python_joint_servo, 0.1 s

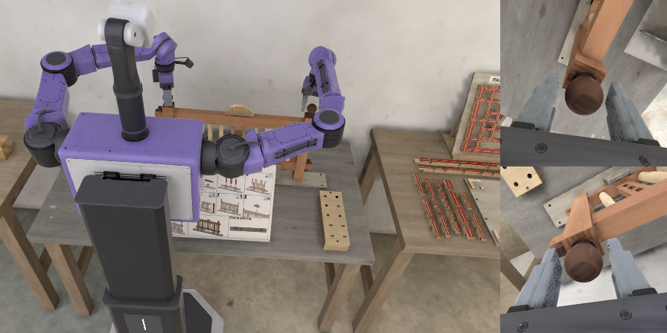R joints 114 73 71 76 -45 -117 58, 510 -529 386, 0 0 -100, 28 96 0, 52. L joints 102 17 86 82 65 112 -49, 518 12 386, -1 0 -100, -98 -22 1, 52. Torso joints 828. Base. Camera -744 -264 1276, 72 -3 -69, 2 -100 7
right.servo_j([1.985, 1.273, 1.245, 1.333, -0.782, -2.049, 1.018])
right.gripper.move(0.052)
left.servo_j([1.782, 0.293, 1.504, 1.427, 1.142, 1.949, -0.855])
left.gripper.move(0.052)
torso.move(0.828)
base.move(0.000, 0.000, 0.000)

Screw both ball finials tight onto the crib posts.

right.servo_j([1.879, 1.280, 1.376, 1.332, -0.799, -2.085, 0.368])
left.servo_j([1.736, 0.301, 1.559, 1.440, 1.064, 1.988, -0.192])
torso.move(0.829)
